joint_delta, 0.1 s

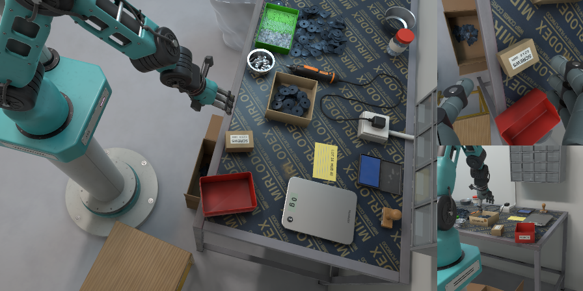R joints -12 28 122 -7 6 15, 495 138 204, 38 20 -90, 93 -6 37, 73, tips 0 -44 123, 19 44 124, 0 44 124, -19 44 124. Camera 588 -329 1040, -6 38 -92, 97 25 4

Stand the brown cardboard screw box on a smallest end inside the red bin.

R521557507489387648508t500495499i500503499m500503499r500503499
